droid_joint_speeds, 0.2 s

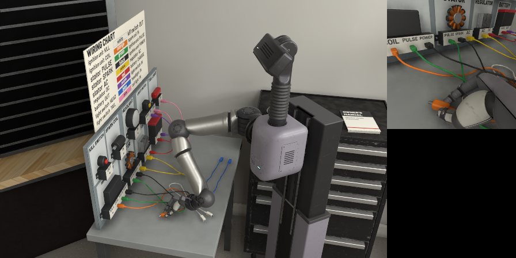R joints 85 29 44 117 34 103 38, 432 -166 14, 73 -5 -68, -8 -100 0, 2, tips 12 29 104, 13 48 106, 5 37 54, -8 35 47. Torso joints 790. Base. Camera 836 1043 1122, -35 -80 -49, -91 40 -1

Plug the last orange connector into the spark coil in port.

[0.17, -0.14, 0.21, -0.23, 0.24, -0.08, -0.29, 1.00, -0.003, 0.007, 0.002, 0.000, 0.000, 0.000, 0.000, 0.005, -0.002, 0.000, 0.000, 0.000, 0.000, 0.000, 0.000, 0.00]
